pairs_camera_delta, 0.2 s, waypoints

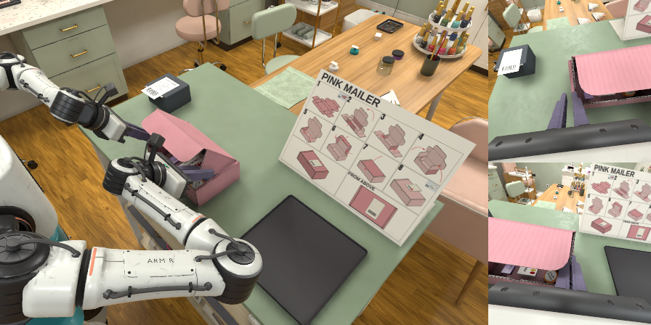R -98 26 892, 59 -1 81, 69 52 -50, 2. L -288 -79 997, 46 19 87, 69 54 -48, 13. Base. Camera 776, 0 -68 -74

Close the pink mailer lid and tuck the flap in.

R: position x=+0 y=+0 z=+0 rotation rx=+0.2 ry=-0.1 rz=+0.1 grip=-2 | L: position x=-21 y=-34 z=-12 rotation rx=-6.2 ry=-4.8 rz=+6.5 grip=+6
